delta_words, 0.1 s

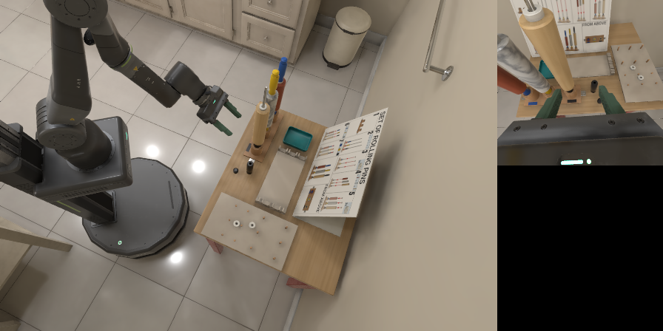R -19 853 508, 68 67 -29, -39 0 -92, 66. Base. Camera 1092, 4 92 38, 100 -4 0

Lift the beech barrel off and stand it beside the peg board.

R right 7 up 26 away 13 tipaway 0 B500500500
